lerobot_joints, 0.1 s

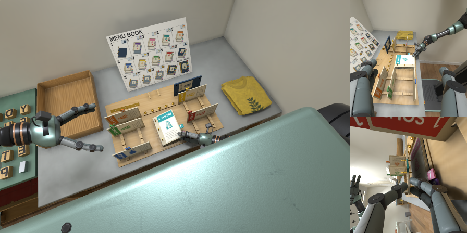R joints -31 14 90 113 -50 53, 334 -145 63, 61 76 -23, -4 -25 -97, 3, tips 0 -10 145, 12 9 147, -12 10 147. L joints -2 37 122 96 -85 30, 381 145 316, 0 -87 -50, -100 0 0, 126, tips 0 75 145, 12 -74 147, -12 -74 147. Torso joints 836. Base. Camera 110 -22 777, 41 -17 -90, -37 -93 0
{"right_j1.pos": -31.3, "right_j2.pos": 14.0, "right_j3.pos": 90.3, "right_j4.pos": 113.3, "right_j5.pos": -49.9, "right_j6.pos": 52.9, "right_grip.pos": 2, "right_thumb_x.pos": 0.0, "right_thumb_y.pos": -10.4, "right_thumb_z.pos": 144.9, "right_index_x.pos": 11.5, "right_index_y.pos": 9.4, "right_index_z.pos": 146.6, "right_middle_x.pos": -11.5, "right_middle_y.pos": 9.5, "right_middle_z.pos": 146.6, "left_j1.pos": -1.6, "left_j2.pos": 37.4, "left_j3.pos": 121.8, "left_j4.pos": 96.0, "left_j5.pos": -85.3, "left_j6.pos": 30.1, "left_grip.pos": 100, "left_thumb_x.pos": 0.0, "left_thumb_y.pos": 75.1, "left_thumb_z.pos": 145.5, "left_index_x.pos": 11.5, "left_index_y.pos": -74.1, "left_index_z.pos": 146.5, "left_middle_x.pos": -11.5, "left_middle_y.pos": -74.1, "left_middle_z.pos": 146.5, "t1.pos": 836.2, "forward.pos": 0.0, "left.pos": 0.0, "turn_left.pos": 0.0}

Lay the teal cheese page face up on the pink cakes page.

{"right_j1.pos": -34.5, "right_j2.pos": 18.3, "right_j3.pos": 92.9, "right_j4.pos": 118.2, "right_j5.pos": -49.6, "right_j6.pos": 50.2, "right_grip.pos": 8, "right_thumb_x.pos": 0.0, "right_thumb_y.pos": -15.0, "right_thumb_z.pos": 144.4, "right_index_x.pos": 11.5, "right_index_y.pos": 14.4, "right_index_z.pos": 146.2, "right_middle_x.pos": -11.5, "right_middle_y.pos": 14.5, "right_middle_z.pos": 146.1, "left_j1.pos": -1.6, "left_j2.pos": 37.4, "left_j3.pos": 121.8, "left_j4.pos": 95.9, "left_j5.pos": -85.3, "left_j6.pos": 30.1, "left_grip.pos": 100, "left_thumb_x.pos": 0.0, "left_thumb_y.pos": 75.2, "left_thumb_z.pos": 145.4, "left_index_x.pos": 11.5, "left_index_y.pos": -74.1, "left_index_z.pos": 146.5, "left_middle_x.pos": -11.5, "left_middle_y.pos": -74.1, "left_middle_z.pos": 146.5, "t1.pos": 836.2, "forward.pos": 0.0, "left.pos": 0.1, "turn_left.pos": 0.0}
